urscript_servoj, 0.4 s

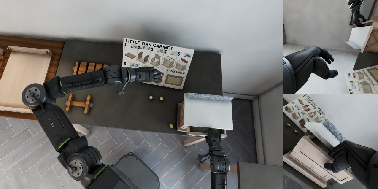R joints 22 33 -31 109 37 -50 2, 547 -106 1066, 29 18 -94, 75 56 34, 11, tips 13 23 104, 19 47 106, 4 47 105, -9 36 47, -18 35 43. L joints 119 86 -112 124 85 -25 -30, 520 270 1313, 71 0 -71, -36 86 -35, 28, tips 13 -19 104, 20 -59 105, 5 -60 106, -8 -34 55, -18 -33 50. Torso joints 913. Base. Camera 208 68 2087, 25 22 -94, 67 -75 1
servoj([0.3758, 0.5700, -0.5457, 1.8945, 0.6512, -0.8792, 0.0283]) # right
rq_move(219) # right
set_thumb([0.013, 0.023, 0.104]) # right
set_index([0.019, 0.047, 0.106]) # right
set_middle([0.004, 0.047, 0.105]) # right
set_ring([-0.009, 0.036, 0.047]) # right
set_little([-0.018, 0.035, 0.043]) # right
servoj([2.0786, 1.4962, -1.9603, 2.1650, 1.4881, -0.4437, -0.5232]) # left
rq_move(167) # left
set_thumb([0.013, -0.019, 0.104]) # left
set_index([0.020, -0.059, 0.105]) # left
set_middle([0.005, -0.060, 0.106]) # left
set_ring([-0.008, -0.034, 0.055]) # left
set_little([-0.018, -0.033, 0.050]) # left
set_torso([0.913])
set_base([0.000, 0.000, 0.0000])

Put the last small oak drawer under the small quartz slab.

servoj([0.3800, 0.5642, -0.5479, 1.8893, 0.6475, -0.8782, 0.0286]) # right
rq_move(255) # right
set_thumb([0.014, 0.036, 0.101]) # right
set_index([0.018, 0.041, 0.103]) # right
set_middle([0.004, 0.041, 0.102]) # right
set_little([-0.018, 0.034, 0.044]) # right
servoj([2.0785, 1.4968, -1.9604, 2.1651, 1.4893, -0.4431, -0.5248]) # left
set_thumb([0.013, -0.018, 0.104]) # left
set_middle([0.005, -0.061, 0.106]) # left
set_ring([-0.008, -0.035, 0.055]) # left
set_little([-0.018, -0.033, 0.049]) # left
set_base([0.000, 0.000, -0.0001])
